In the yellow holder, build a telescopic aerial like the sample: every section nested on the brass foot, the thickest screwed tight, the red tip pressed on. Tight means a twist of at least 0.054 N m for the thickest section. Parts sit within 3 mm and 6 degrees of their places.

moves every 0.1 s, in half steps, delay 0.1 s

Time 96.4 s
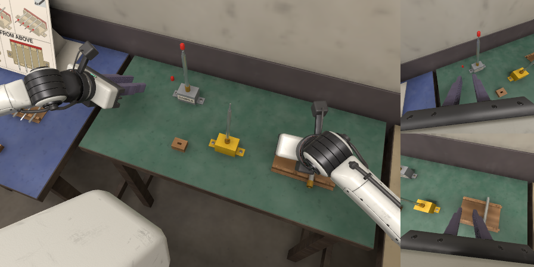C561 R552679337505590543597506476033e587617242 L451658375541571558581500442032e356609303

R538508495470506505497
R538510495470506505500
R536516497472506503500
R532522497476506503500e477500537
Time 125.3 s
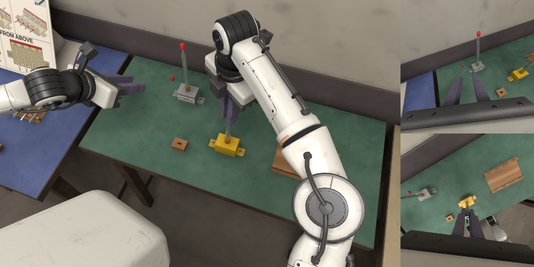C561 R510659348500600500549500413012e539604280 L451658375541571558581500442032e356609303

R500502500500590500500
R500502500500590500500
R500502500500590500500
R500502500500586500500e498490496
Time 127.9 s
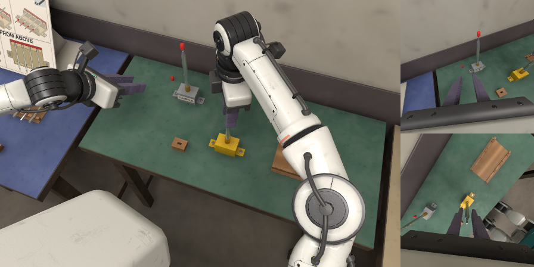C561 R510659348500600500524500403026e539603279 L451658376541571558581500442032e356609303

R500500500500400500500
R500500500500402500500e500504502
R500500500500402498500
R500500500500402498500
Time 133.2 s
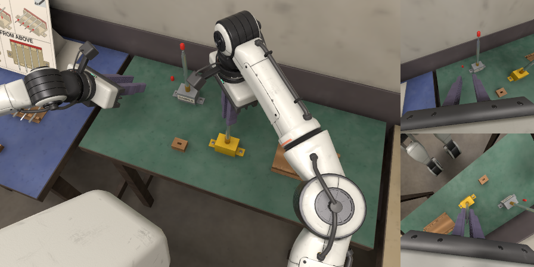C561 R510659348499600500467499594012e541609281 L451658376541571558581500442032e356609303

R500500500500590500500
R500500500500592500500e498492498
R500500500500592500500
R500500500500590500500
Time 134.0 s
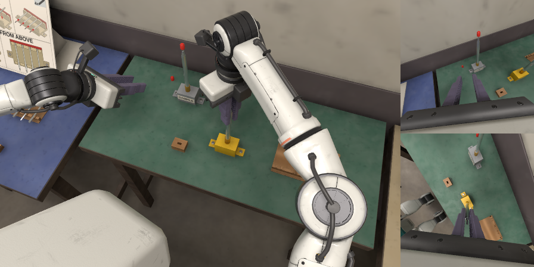C561 R510659348500600501587499549012e540607281 L451658375541571558581500442032e356609303

R498502500498590500500e494492496
R498502500498590500500
R500502500500590500500
R500502500500590502500
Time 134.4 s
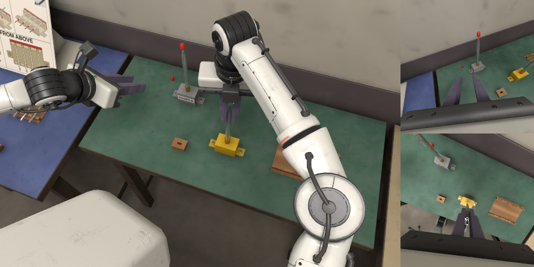C561 R510659348501600500598499481012e539605280 L451658376541571558581500442032e356609303

R502502502500590502500e498492496
R500502502500590500500
R500502500500590500500
R500502500500590500500
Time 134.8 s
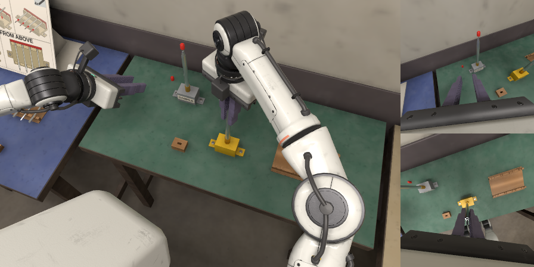C561 R510659348500600500563500422012e538604280 L451658375541571558581500442032e356609303

R500502500500590500500e496490496
R500502500500590500500
R500502500500590500500
R500502500500590500500
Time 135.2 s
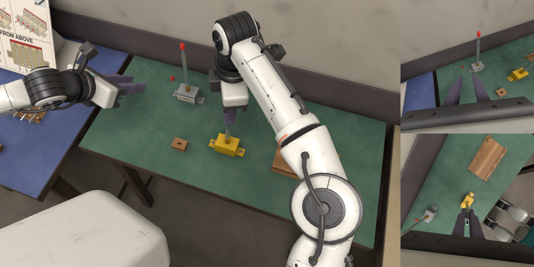C561 R510659348500600500499500400012e538602279 L451658375541571558581500442032e356609303

R500502500500582500500e496490496
R500502498500568500500
R500502498500548500500
R502502498500528500500
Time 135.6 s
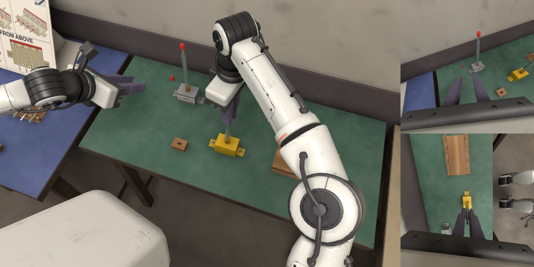C561 R510659348500600500441500419012e537601278 L451658375541571558581500442032e356609303

R500502500498514500500
R500502500
hold
hold
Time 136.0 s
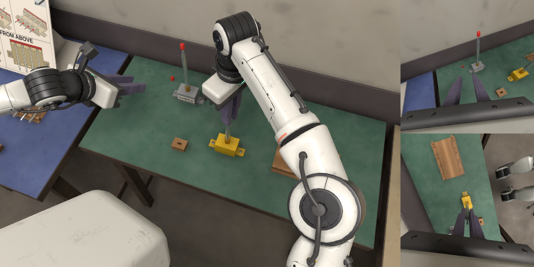C561 R510659348500600500430500429012e537601278 L451658375541571558581500442032e356609303

R500502500500498500514
hold
hold
R500502500
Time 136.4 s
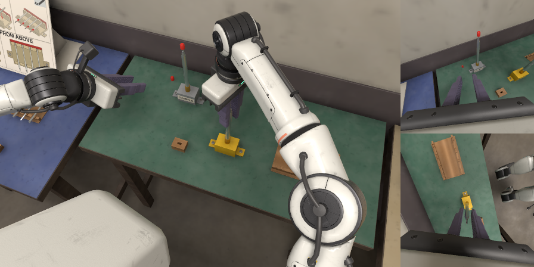C561 R510659348500600500430500428026e537601278 L451658375541571558581500442032e356609303

R500500500500492500500
R500498500500478500500
R500498500500456500500
R500498500500426500500e500504502
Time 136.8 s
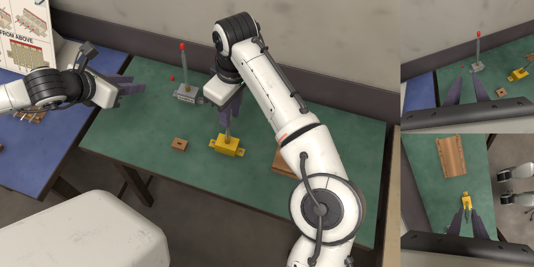C561 R510659348500600500440500420026e538601278 L451658376541571558581500442032e356609303

R500498500500406500500
R500498500500402500500
R500500500500402500500e504506502
R500500500500402500500
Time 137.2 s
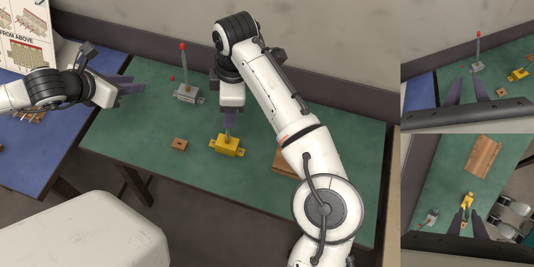C561 R510659348500600500506500400026e538603279 L451658376541571558581500442032e356609303

R500500500500402500500
R500502500500402500500e500506504
R500500500500402500500
R500500500500402500500
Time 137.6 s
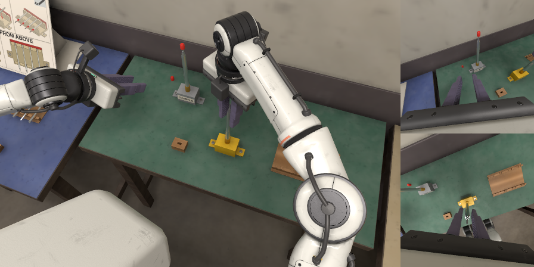C561 R510659348500600500573500432026e539604279 L451658376541571558581500442032e356609303

R500502500500402500500
R500502500500400498500e500504502
R500500500500400498500
R498500500500402500500
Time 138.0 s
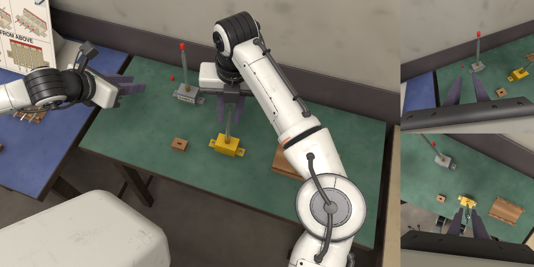C561 R510659348501600500600499501026e540606280 L451658376541571558581500442032e356609303

R500502500500402500500e502506502
R502500500500402500500
R502498500500402500500
R500500502500402500500e500504502
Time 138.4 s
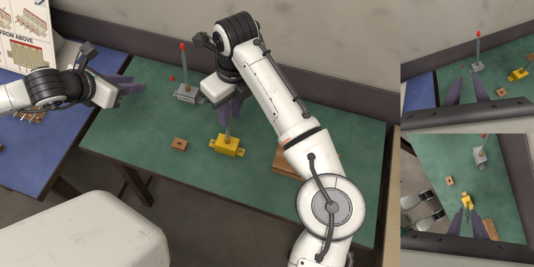C561 R510659348500600500572500570026e540608281 L451658375541571558581500442032e356609303

R500500502500402500500
R498500500500400500500
R498500500500400500500e500504500
R500498500502402500500
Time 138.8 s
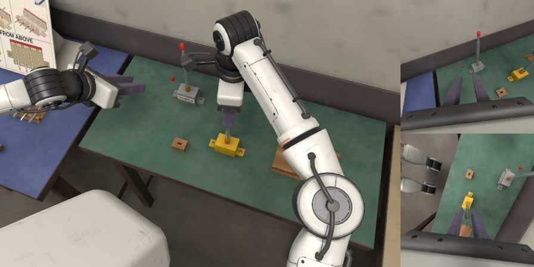C561 R510659348500600500504500600026e540609282 L451658376541571558581500442032e356609303

R500498500502402500500
R500500500500402500500
R500500500500402500500e496498502
R500502500500402500500
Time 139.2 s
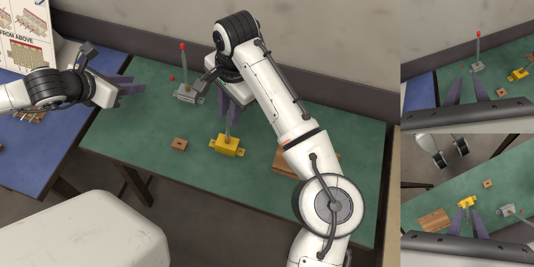C561 R510659348499600500434500575026e540610282 L451658376541571558581500442032e356609303

R500500500500402500500
R500500500500400500500
R502500500500416500500
R502500500500444500500
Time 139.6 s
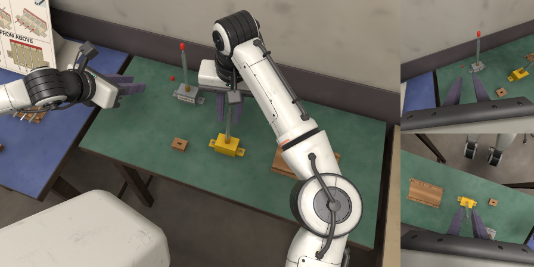C561 R510659348499600500400500510026e540611282 L451658376541571558581500442032e356609303

R500500500500470500500e500496498
R500500500500488500500
hold
hold
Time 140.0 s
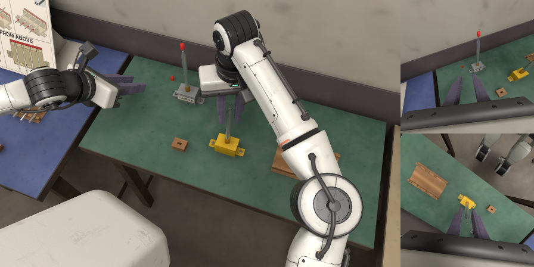C561 R510659348500600499401500489026e540611282 L451658375541571558581500442032e356609303

R500500500500502500497
hold
hold
hold
hold
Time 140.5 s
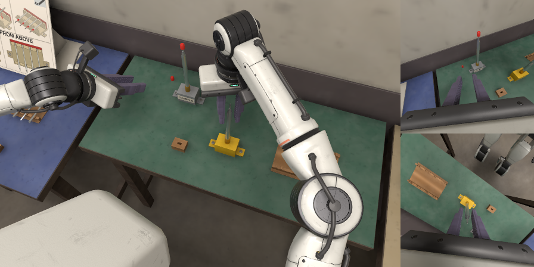C561 R510659348500600499400500490026e540611282 L451658376541571558581500442032e356609303

R500500500500500500497
hold
R500500500500500500497
hold
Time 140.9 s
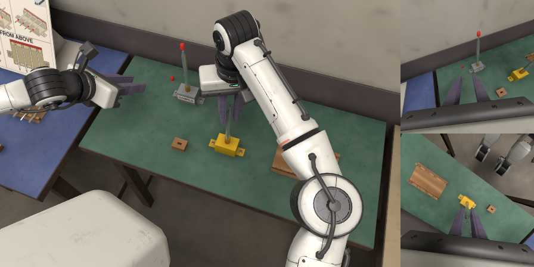C561 R510659348500600499400500490020e540611282 L451658376541571558581500442032e356609303

R500500500500500500497
hold
R500500500500500500497
hold
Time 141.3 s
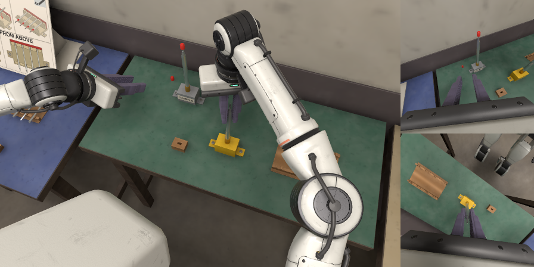C561 R510659348500600499400500490014e540611282 L451658376541571558581500442032e356609303

R500500500500500500497
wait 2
R500500500500504500500
R500500500500514500500
R500500500500532500500
R500500500500552500500
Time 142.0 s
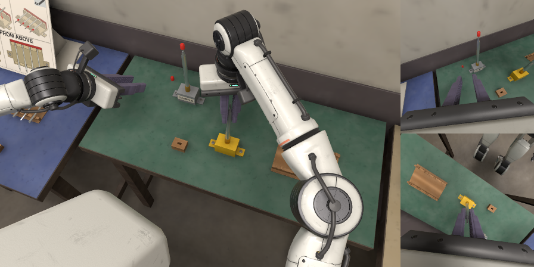C561 R510659348500600499400500495012e540611282 L451658376541571558581500442032e356609303

R500498498500568500500
R500498500500580500500e502492494
R500500500500588500500
R500500500500590498500
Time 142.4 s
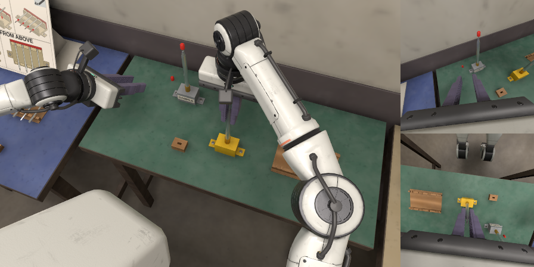C561 R510659348499600500410499543012e540611282 L451658376541571558581500442032e356609303

R500500498500590500500
R500500498500592500500e502492496
R500500498500592500500
R500500500500590500500
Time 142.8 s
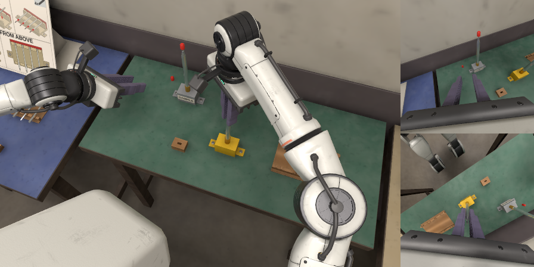C561 R510659348499600501459499591012e541610281 L451658376541571558581500442032e356609303

R500500500498590500500
R500500500498590500500e494490498
R500500498500590500500
R500500498500590500500
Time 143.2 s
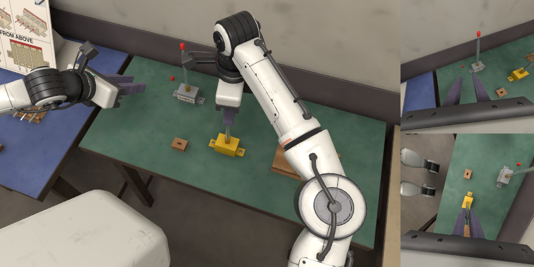C561 R510659348500600501527500596012e540608281 L451658376541571558581500442032e356609303

R500500498498590500500
R498500500498590500500e492492498
R498500500498590500500
R500500498500590500500
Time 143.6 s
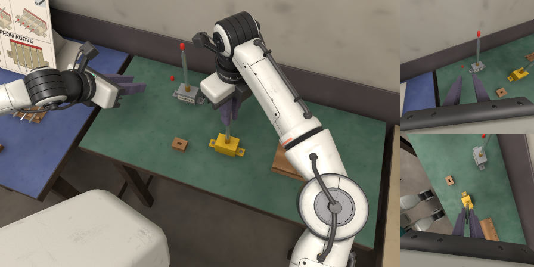C561 R510659348500600501583499556012e540607281 L451658376541571558581500442032e356609303

R500500498500590500500
R502500500500590502500e498492498
R500500500498590502500
R500500500500590500500
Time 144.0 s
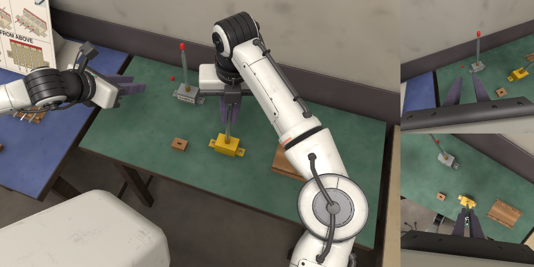C561 R510659348500600501599500490012e540606280 L451658375541571558581500442032e356609303

R500502500500590500500e498490496
R500502500500592500500
R500502500500590500500
R500500500500590500500
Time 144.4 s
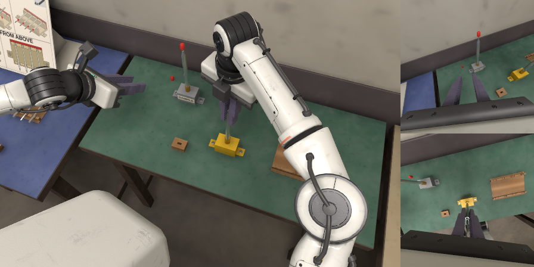C561 R510659348500600500569500428012e539604279 L451658375541571558581500442032e356609303

R500500500500590500500e494492498
R500500500500590500500
R500500500500590500500
R502500500500590500500e494490496
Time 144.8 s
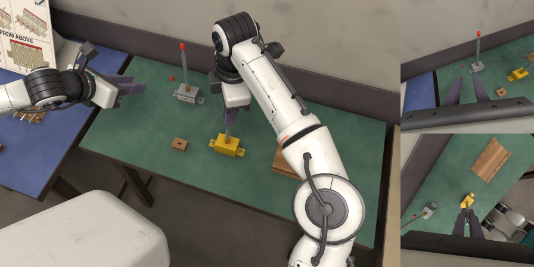C561 R510659348500600500507500400012e539603279 L451658375541571558581500442032e356609303

R502500500500586500500
R500502500500576500500
R500502500500558500500
R500502500500538500500
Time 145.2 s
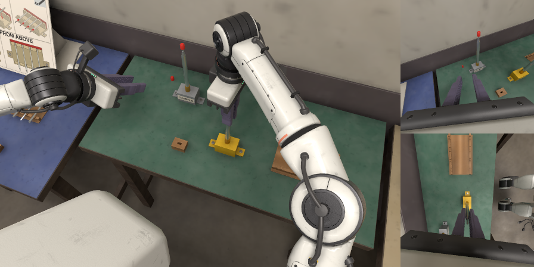C561 R510659348500600500446500416012e538601278 L451658375541571558581500442032e356609303

R500502500500522500500
hold
hold
R500502500498500500514
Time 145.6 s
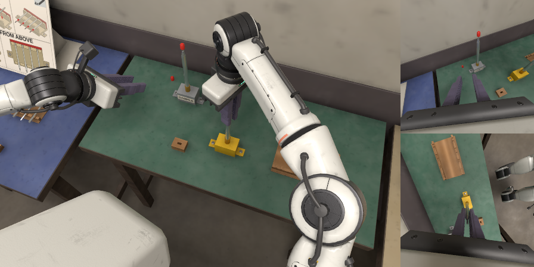C561 R510659348500600500430500428012e538601278 L451658375541571558581500442032e356609303

hold
R500502500
hold
hold
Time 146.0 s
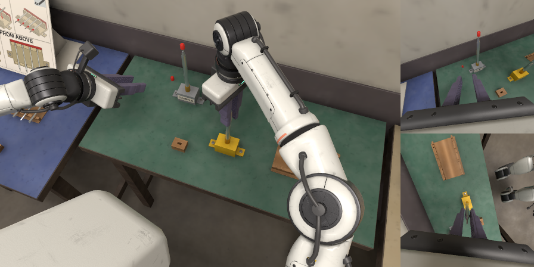C561 R510659348500600499430499429026e537601279 L451658375541571558581500442032e356609303

hold
R500500500500496500500
R500500500502486500500e502494500
R500500502500470500500
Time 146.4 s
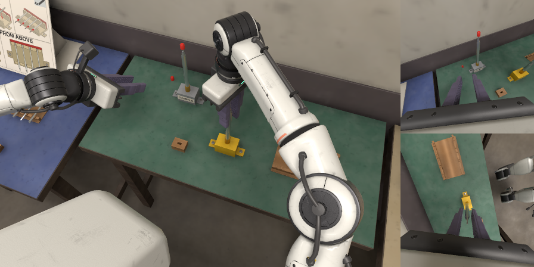C561 R510660348500600499432499426026e537602279 L451658376541571558581500442032e356609303

R500498500500440500500
R500500500500414500500e504504500
R502498500500404500500
R500498500500402500500
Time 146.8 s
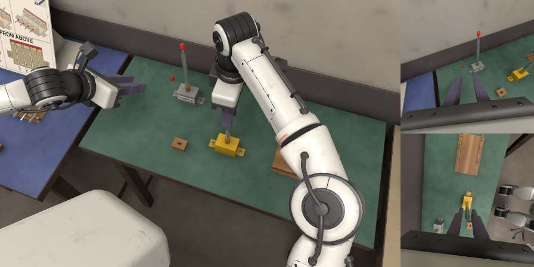C561 R510659348500600500477500403026e538602279 L451658375541571558581500442032e356609303

R500500500500402500500
R500500498500400500500e504504502
R500500498500400500500
R500498500500402500500
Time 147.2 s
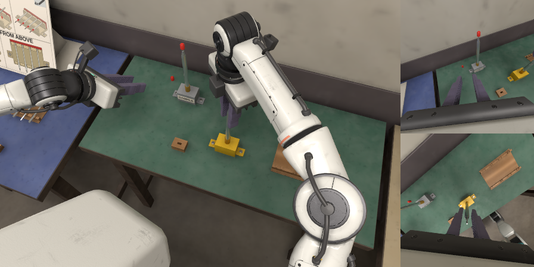C561 R510659348500600500551500414026e539604279 L451658376541571558581500442032e356609303

R500500500500402500500e500506504
R500500500500402500500
R500500500500402500500
R500500500500402500500
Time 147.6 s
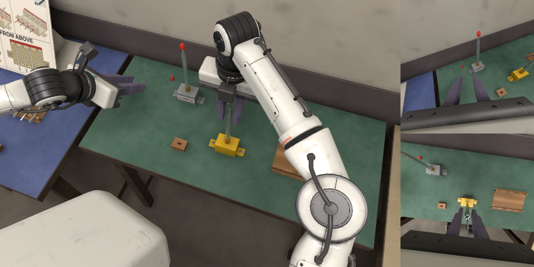C561 R510659348500600500596500473026e540605280 L451658375541571558581500442032e356609303

R500500502500402498500e498502502
R500500502500402498500
R500500502500400500500
R500502500500400500500
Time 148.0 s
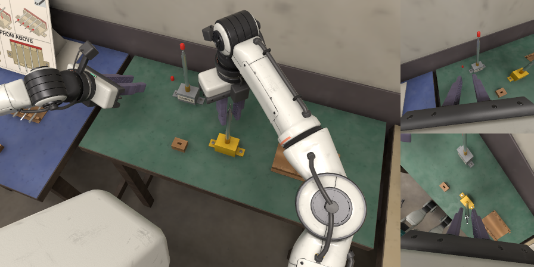C561 R510659348500600500588500547026e540607281 L451658375541571558581500442032e356609303

R500500500500402500500e500502500
R500500498500402500500
R500498500500402500500
R500500500500402500500
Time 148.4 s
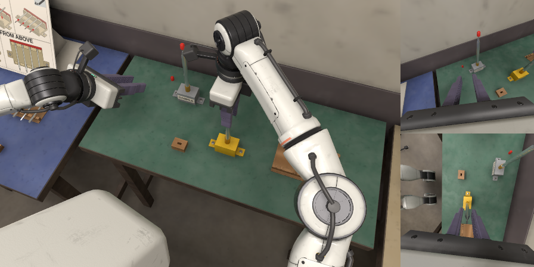C561 R510659348500600500532500595026e540608281 L451658375541571558581500442032e356609303

R500502500500402500500e500502500
R500502500502402500500
R498500500502402500500
R498500500500400500500
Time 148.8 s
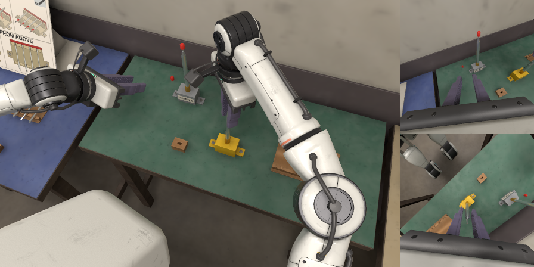C561 R510659348499600500458499591026e541610282 L451658375541571558581500442032e356609303

R500500500500400500500e498500500
R500500500500402500500
R500498500500402500500
R500500500500406500500
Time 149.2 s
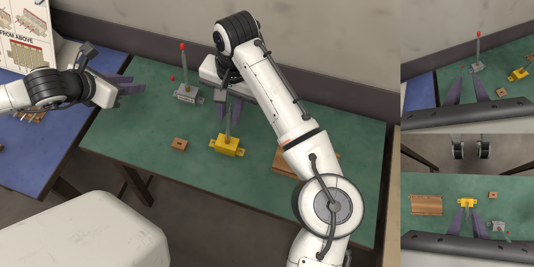C561 R510659348499600500407499536026e540610282 L451658375541571558581500442032e356609303

R500500500500430500500
R500500498500458500500e502496498
R500500500500480500500
hold
